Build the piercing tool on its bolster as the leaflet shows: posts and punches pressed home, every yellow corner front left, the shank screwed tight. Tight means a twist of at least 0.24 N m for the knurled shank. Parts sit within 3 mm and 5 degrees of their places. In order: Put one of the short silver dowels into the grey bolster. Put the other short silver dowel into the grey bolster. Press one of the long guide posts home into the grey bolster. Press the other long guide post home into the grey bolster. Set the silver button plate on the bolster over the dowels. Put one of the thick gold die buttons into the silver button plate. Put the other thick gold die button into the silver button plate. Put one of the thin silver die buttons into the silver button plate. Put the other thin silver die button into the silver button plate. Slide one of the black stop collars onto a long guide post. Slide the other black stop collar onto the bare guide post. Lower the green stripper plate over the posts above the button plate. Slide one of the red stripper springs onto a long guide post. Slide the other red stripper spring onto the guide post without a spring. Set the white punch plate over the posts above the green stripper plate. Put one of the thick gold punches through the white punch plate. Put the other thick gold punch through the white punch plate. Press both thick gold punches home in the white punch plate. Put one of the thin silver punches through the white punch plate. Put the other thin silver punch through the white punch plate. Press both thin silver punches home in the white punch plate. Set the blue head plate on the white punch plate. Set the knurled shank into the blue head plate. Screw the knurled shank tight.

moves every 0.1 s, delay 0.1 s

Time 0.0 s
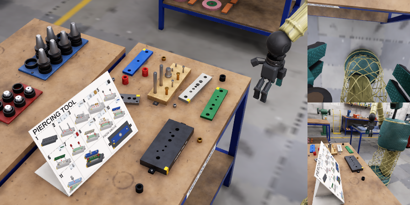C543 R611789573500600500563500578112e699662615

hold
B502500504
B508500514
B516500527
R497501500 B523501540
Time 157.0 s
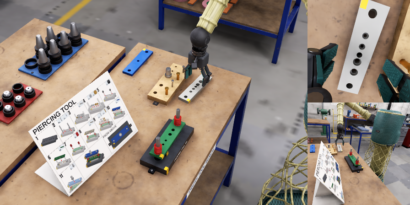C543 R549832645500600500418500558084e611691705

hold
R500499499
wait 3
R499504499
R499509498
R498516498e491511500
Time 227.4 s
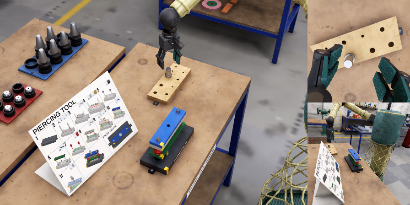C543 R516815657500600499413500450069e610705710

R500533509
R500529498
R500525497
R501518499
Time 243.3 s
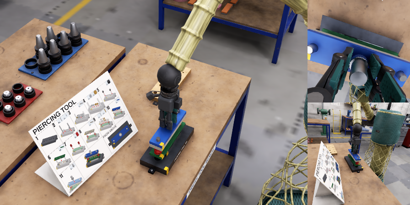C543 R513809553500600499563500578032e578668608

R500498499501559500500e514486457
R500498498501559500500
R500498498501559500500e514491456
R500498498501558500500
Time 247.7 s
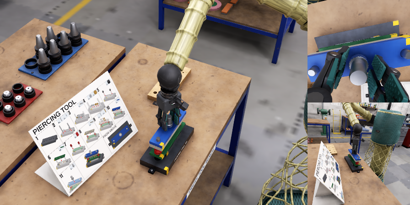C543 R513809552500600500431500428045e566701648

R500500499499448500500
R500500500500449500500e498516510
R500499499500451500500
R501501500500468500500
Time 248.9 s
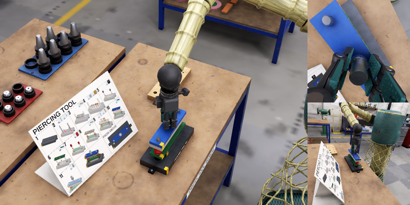C543 R513809553500600500521500402032e565708652

R500500500500520500500e501497500
R500500500500540500500
R500500500500550500500e502487493
R500500500501552500500
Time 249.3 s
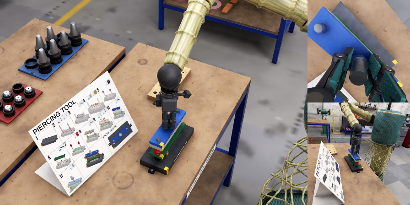C543 R513809553500600500491500400032e565706651

R500500500501551500500e502486491
R500500500501552500500
R500500500501552500500e503483488
R500500500501553500500
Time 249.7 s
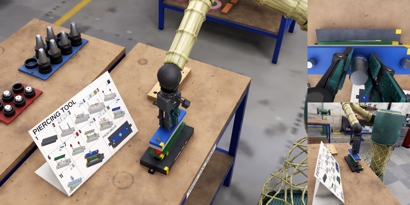C543 R513809552500600499418500443032e567698646

R500500500501554500500e504480484
R500500500501554500500
R500499500502554500500e505479481
R500499500501555499500
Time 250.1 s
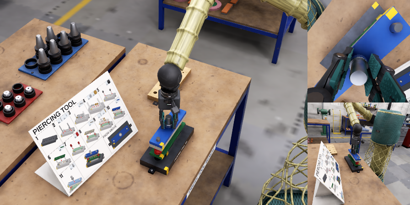C543 R513809552500600499402500521032e568689639

R500499500501556499500e506478478
R500499500501556500500
R500499500501557500500e508477473
R500499500501557500500
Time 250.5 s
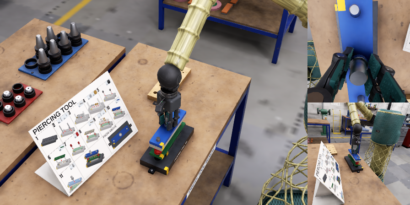C543 R513809552500600499441501581032e571682631

R500499500501558500500e510478468
R500499499501559500500
R500499499501559500500e512479462
R500499499501560500500
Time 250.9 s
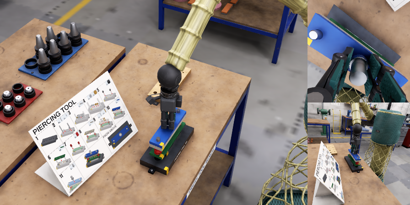C543 R513810553500600499524501597032e575673618

R500498499501560500500e513482459
R500498499501560500500
R500498499501559500500e514487457
R500498498501559500500
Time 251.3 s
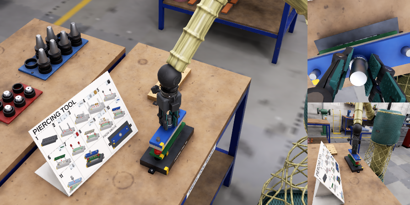C543 R513810553500600499595500530032e582664597

R500498498501559500500e514493456
R499498498501548500500
R499498498501525500500
hold
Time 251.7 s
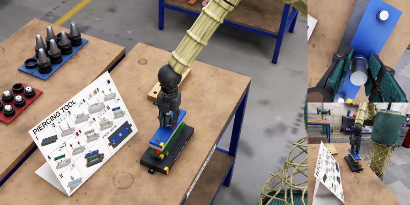C543 R513810553500600500591500460032e586662585

R499498499
hold
R500500500500500500500
hold
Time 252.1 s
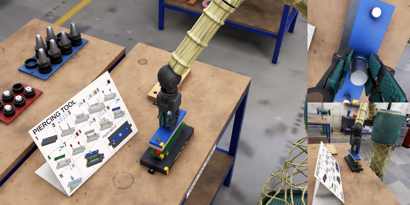C543 R513810553500600501588500453032e586662582

hold
hold
R500500500500500500500
hold
hold
hold
R500500500500500500513
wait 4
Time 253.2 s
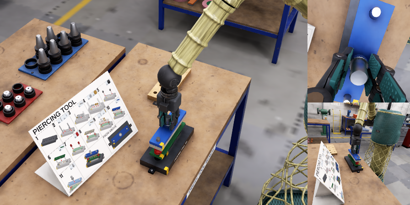C543 R513810553500600501588500453041e586662582

hold
R500500500500495500500
R500499499499474500500
R500498499499452500500e489503535
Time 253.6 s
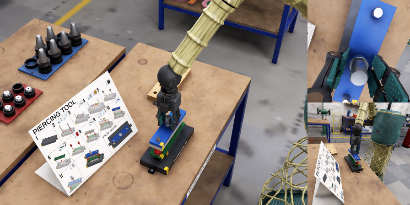C543 R513810553500600500595500468045e585663586

R500499500499442500500
R500500500500441500500e486510542
R500500499500440500500
R500500499500440500500
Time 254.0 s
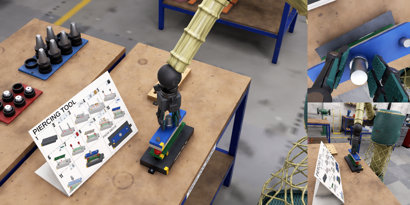C543 R513809553500600500590500544045e581665599

R500500500500441500500e487517541
R500500500499441500500
R500501501499441499500
R501501500500441499500e489522534
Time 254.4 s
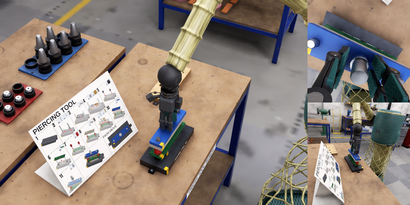C543 R513809552500600500521500598045e575672617

R501500499500442500500
R500500500500443500500e491523530
R500500500500444500500
R500501500499444500500e492524525
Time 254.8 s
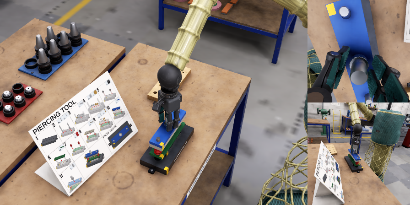C543 R513809553500600500431500572045e570684633

R501500499499444500500
R501500500500445500500e494523520
R501500500500446500500
R500501500500446500500e495521516
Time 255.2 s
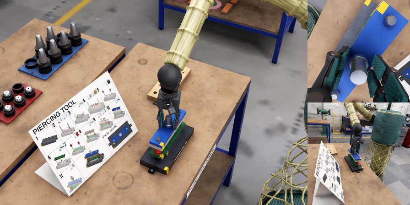C543 R513809552500600500400500497045e568693642

R500501500500446500500
R500500499500448499500e496519513
R501500499499449499500
R500501500499448500500e497517511
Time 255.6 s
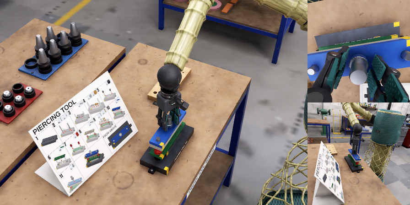C543 R513809552500600500432500427045e566702648

R500500500500448500500
R501500500500448500500e498516510
R500499499499448500500
R500501500500461500500
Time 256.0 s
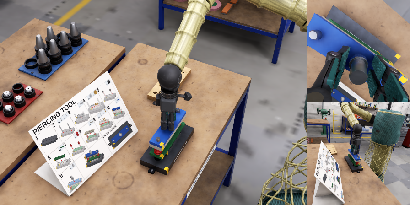C543 R513809552500600500504500400045e565708652

R500500500500481500500
Re499504501
hold
hold
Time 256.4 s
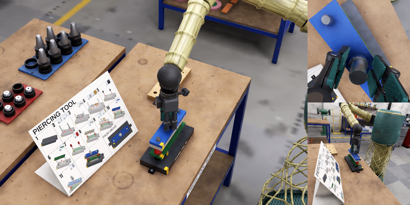C543 R513809552500600500521500402045e565709652

R500500500500500500460
R500500499500500500460
R501500499500500500460
R500500500500500500468
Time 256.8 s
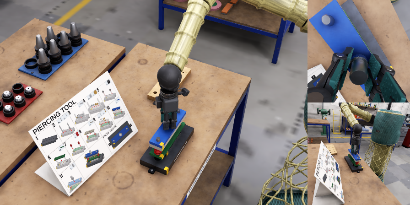C543 R513809553500600500521500402032e565709652

hold
hold
R501500500500512500500
R501500500500533500500e501492496
R500500500500547500500
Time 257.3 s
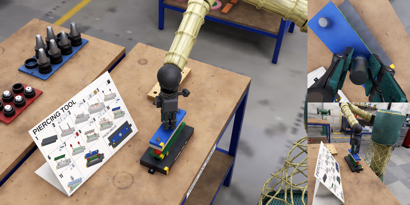C543 R513809553500600500507500400032e565709652

R500500500501551500500e502486492
R500500499501552500500
R500500500501552500500e503484490
R500500500501552500500e503484490
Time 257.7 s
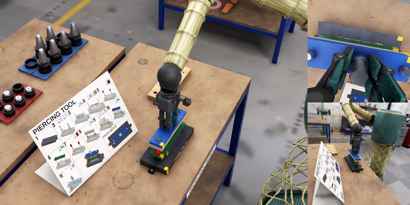C543 R513809553500600499429500430032e566701648

R500500500501553500500e503483488
R500499500501553500500
R500499500501554500500e504480484
R500499500501554500500
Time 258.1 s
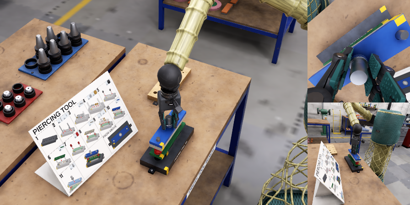C543 R513810552500600499400500502032e568693642

R500499500501555500500e505480481
R500499500501555500500
R500499500501556500500e506478477
R500499499501557500500
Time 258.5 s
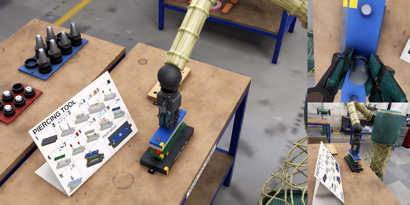C543 R513810553500600499427500568032e569687636

R500499499501557500500e508477472
R500499499501558500500
R500499500501559500500e511477466
R500499499501559500500
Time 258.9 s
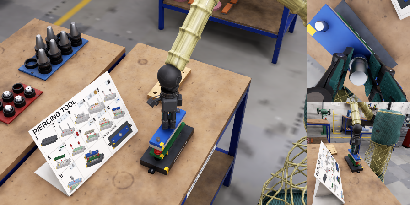C543 R513810553500600499516501599032e574675621

R500499499501560500500e512479461
R500498499502560500500
R500498499502559499500e513483458
R500498499501559500500
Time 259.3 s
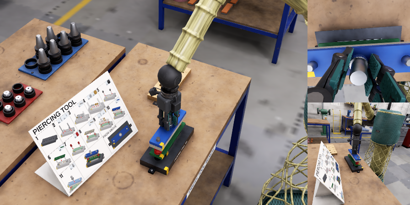C543 R513810553500600500587500549032e579667604

R500498499501559500500e514488459
R500498499501559500500
R500498499501555500500
R499498499501534500500
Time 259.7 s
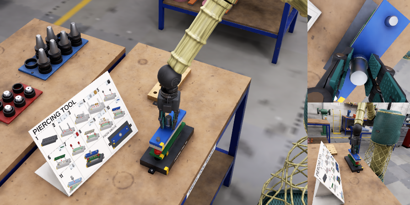C543 R513810553500600500593500464032e585663587

R499498499501512500500
R499498499500502501500
hold
hold
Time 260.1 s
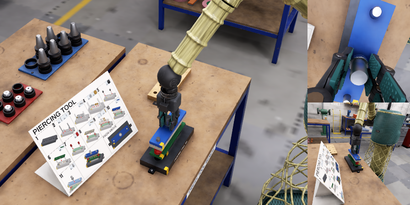C543 R513810553500600500589500454032e586663584

R500500499500500500500
hold
hold
hold
R500500499500499500513
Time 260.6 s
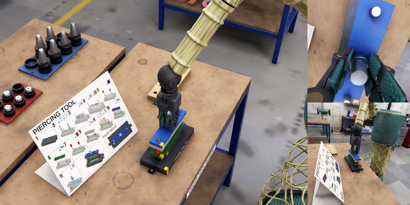C543 R513810553500600500588500453032e586663584

hold
hold
hold
R501500500500498500500
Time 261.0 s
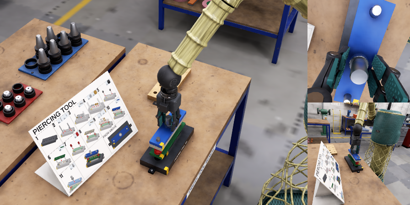C543 R513810552500600500588500453045e586663584

R500499500500479500500
R500498500500455500500
R500499500500443500500e487506541
R500500500499441500500
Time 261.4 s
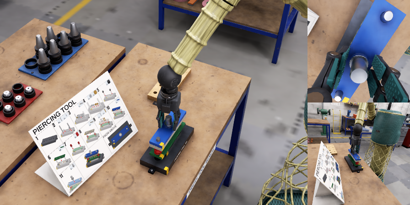C543 R513810552500600500600500496045e582664594

R500500500499441500500
R500500500500441500500e487514541
R500500500500441500500
R500500501500441500500e487519540
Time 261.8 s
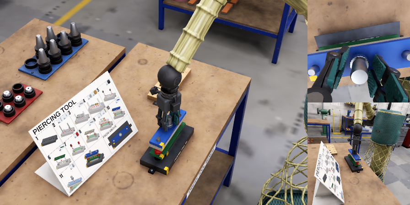C543 R513810552500600500566500575045e577670612

R500500500500442500500
R500500500500441499500
R501500499500442499500e490524534
R501501500499443500500
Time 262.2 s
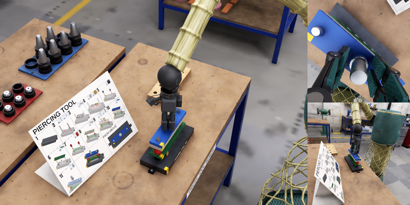C543 R513809552500600501483499598045e572679627

R500501501499444500500
R500500500500444500500e492524525
R500500499500444500500
R500501499500445499500
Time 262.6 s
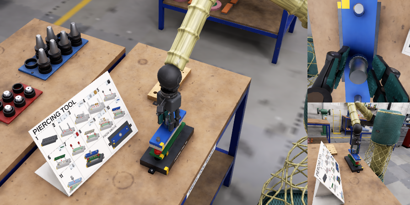C543 R513809552500600500421500561045e569686636

R500501500499447500500e495521518
R501500500499446500500
R501500500500446500500e496520515
R501500499500447500500
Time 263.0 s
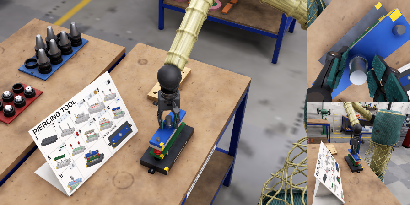C543 R513810553500600500401500483045e567695643

R500501499500447500500e496519512
R500500500500447500500
R501500500500448499500e497517510
R501500500499449499500
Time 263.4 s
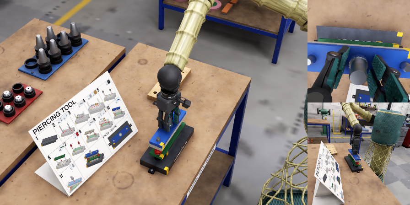C543 R513810552500600500444500417045e565703648

R500501500499449500500e498515509
R500500500500458500500
R500500499500478500500
hold
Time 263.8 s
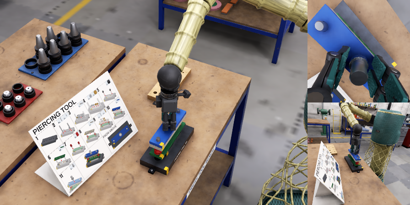C543 R513810553500600500516500401045e564709652

hold
hold
R500499500500500500460
R500499500500500500460
R500500500500500500460
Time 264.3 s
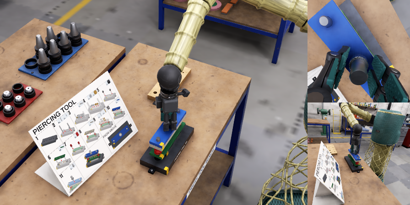C543 R513810552500600500517500402038e565709652

R501500499500500500468
hold
hold
R501500500500510500500e500501500
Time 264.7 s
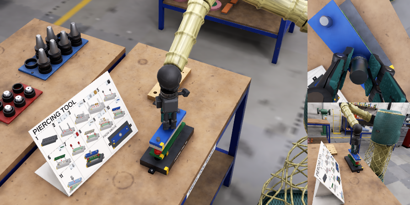C543 R513810552500600500517500402031e565709652

R500500500500531500500
R500500500500548500500e502488494
R501500499501553500500e502486492
R501500499501553500500
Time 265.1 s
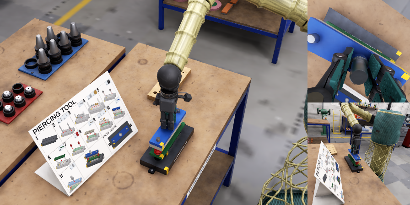C543 R513810552500600500458500409031e565705650

R500500499501553500500e502484489
R500500499501553500500
R500500499501554500500e503482487
R500500499501553500500
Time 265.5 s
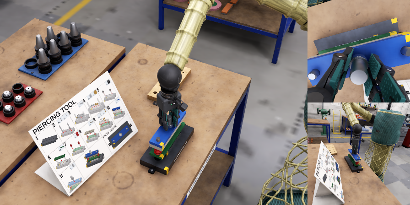C543 R513810553500600499406500467031e567698645

R500500499501553500500e504481484
R500500499501553500500
R500500499501554500500e505480482
R500500499501555500500
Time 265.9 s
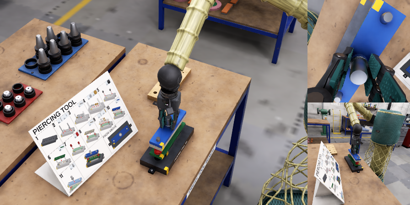C543 R513810553500600500411500545031e569689638

R500500499501555500500e506478478
R500499499501556500500
R500499499501556500500e508478473
R500499499501557500500
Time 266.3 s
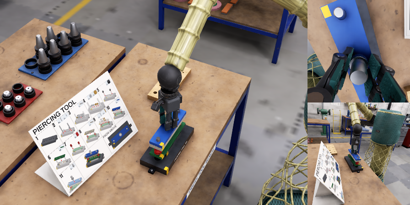C543 R513810553500600500474500597031e571680628

R500499499501558500500
R500499499501558500500e511478464
R500499499501559500500
R500499499501559500500e512481460
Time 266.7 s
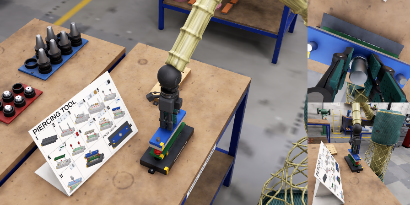C543 R513810553500600499558501581031e576671614

R500499499502555500500
R500499499502545500500e510488467
R500499499501534500500
R499498499500526500500
